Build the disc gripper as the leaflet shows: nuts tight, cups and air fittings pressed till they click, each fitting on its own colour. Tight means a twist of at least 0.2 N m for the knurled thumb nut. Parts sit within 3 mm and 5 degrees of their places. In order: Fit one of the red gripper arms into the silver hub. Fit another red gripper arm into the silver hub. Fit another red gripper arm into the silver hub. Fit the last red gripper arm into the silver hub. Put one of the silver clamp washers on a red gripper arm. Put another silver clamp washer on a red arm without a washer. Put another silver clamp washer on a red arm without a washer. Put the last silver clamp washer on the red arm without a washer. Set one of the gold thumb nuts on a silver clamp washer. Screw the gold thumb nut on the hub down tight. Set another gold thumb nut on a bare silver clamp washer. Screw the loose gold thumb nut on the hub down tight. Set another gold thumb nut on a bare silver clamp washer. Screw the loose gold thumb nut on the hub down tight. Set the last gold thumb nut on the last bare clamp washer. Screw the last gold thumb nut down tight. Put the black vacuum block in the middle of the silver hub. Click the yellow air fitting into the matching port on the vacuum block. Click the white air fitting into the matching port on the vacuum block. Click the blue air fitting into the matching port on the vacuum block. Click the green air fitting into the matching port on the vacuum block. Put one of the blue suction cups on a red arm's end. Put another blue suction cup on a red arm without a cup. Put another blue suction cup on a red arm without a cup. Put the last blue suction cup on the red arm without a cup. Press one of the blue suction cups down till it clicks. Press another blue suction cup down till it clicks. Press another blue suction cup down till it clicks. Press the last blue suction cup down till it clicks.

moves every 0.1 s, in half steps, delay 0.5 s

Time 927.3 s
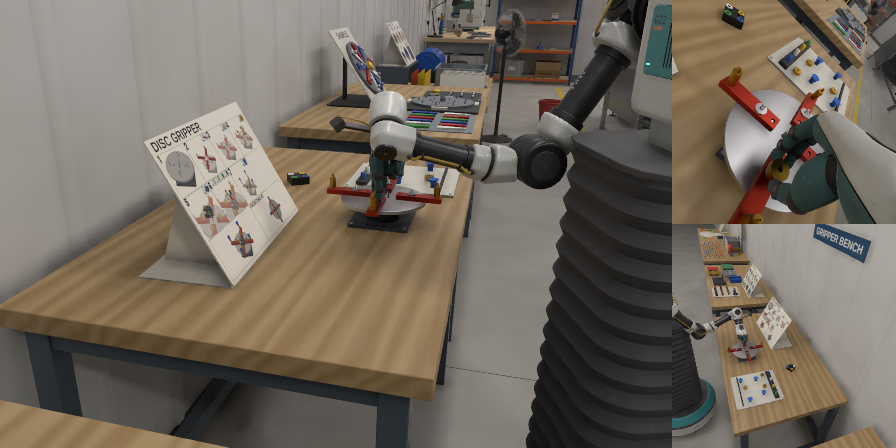C521 R526603568500600500518500598018t514529624i524562626m506561625r490543556l478542551e599575536

R498496496499450502500t499497500i500503500m500503500
R499496497499418502500t500495500i500504500m500505500
R502496497500392500500t500496500i500504500
R504496498500376500500t500499500
R504496498500374500500i500502500m500503500r500499502l500500502
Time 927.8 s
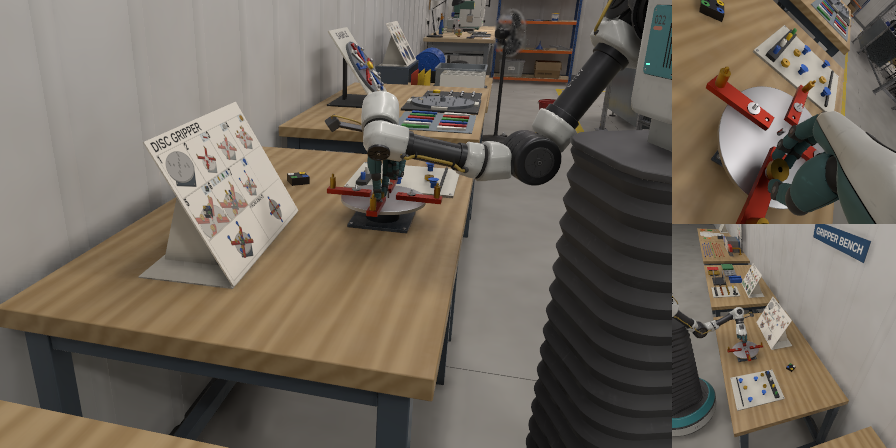C521 R526603568501600500523500597018t514529624i524563625m506561625r490543556l478542551e597574536

R503496499502376501500t501500500r500498506l500499503
R501498498501378503500r500499504l501498506
R501498498499382502500r500498506l501499504
R501496498498386499500r500499505
R502496497498388499500r500498503l500500502
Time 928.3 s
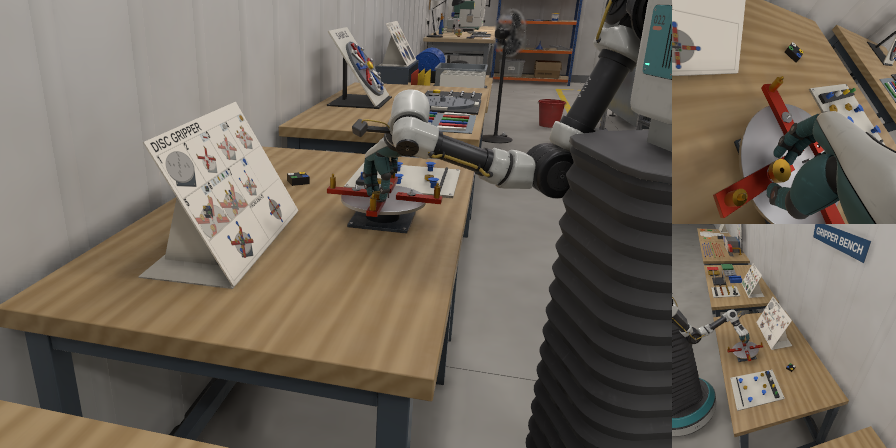C521 R525603567501600499453501589029t514524624i524568626m506567625r490543556l478542551e612581539

R502498497498388499500r500500502
R502498497497386501500l500500502
R501496498497386501500r500500501
R500496500498382499500
R500496500498378499500l501499501
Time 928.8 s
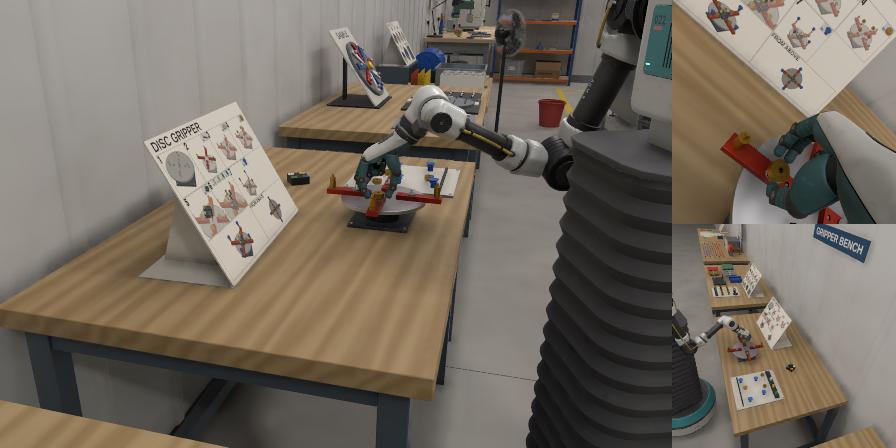C521 R525603568501600501400500507030t515524624i524569626m506570625r490540564l478540556e624582565

R499496497498382499500
R501496496498388499500
R502494497499406497500
R504494498499442497500
R504494498499476497500
